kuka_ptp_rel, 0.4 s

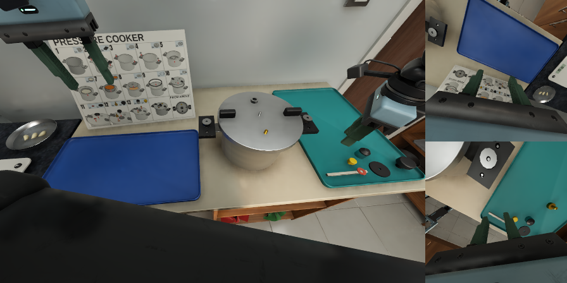R joints 126 58 -88 110 -80 98 -8, 465 -291 140, 1 0 -100, 87 -48 1, 33. L joints 143 59 -84 112 116 -112 -94, 397 298 271, 0 0 -100, -46 89 0, 56. Torso joints 423. Base. Camera 178 13 422, 59 11 -80, 18 -98 0

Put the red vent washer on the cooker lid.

R: PTP_REL {A1 -3.42, A2 8.14, A3 -1.13, A4 1.08, A5 -3.86, A6 -2.31, A7 4.35}
SET_base({forward 0.1, left 0.4, turn_left 0.00})
